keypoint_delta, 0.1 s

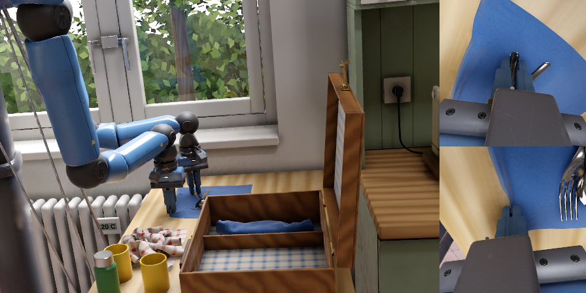R -207 642 1568, -1 100 0, 99 0 -11, 2. L -142 644 1708, 1 100 0, 96 -1 28, 10. Base. Camera 659, -3 28 96, 100 10 0

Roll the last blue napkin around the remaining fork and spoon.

R500500500505500499496500500 L500497500490501497510500503 B500500500
